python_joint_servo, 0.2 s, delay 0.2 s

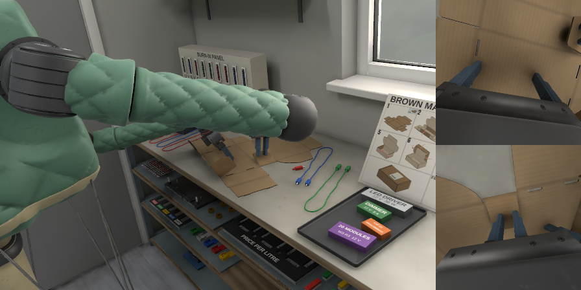R joints 67 23 -89 80 -102 81 -17, 805 -17 35, -13 4 -99, -95 27 14, 20. L joints 25 31 -42 107 29 -80 27, 746 136 18, 40 -14 -90, -32 -95 0, 109. Torso joints 780. Base. Camera -111 -1029 699, 53 75 -41, 77 -62 -13
right.servo_j([1.176, 0.409, -1.548, 1.403, -1.778, 1.415, -0.298])
right.gripper.move(0.020)
left.servo_j([0.433, 0.545, -0.738, 1.863, 0.499, -1.394, 0.470])
left.gripper.move(0.109)
torso.move(0.780)
base.move(0.000, 0.000, 0.000)

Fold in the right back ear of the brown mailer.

right.servo_j([1.174, 0.407, -1.550, 1.399, -1.783, 1.409, -0.298])
left.servo_j([0.431, 0.543, -0.745, 1.844, 0.499, -1.379, 0.457])
left.gripper.move(0.110)
torso.move(0.779)
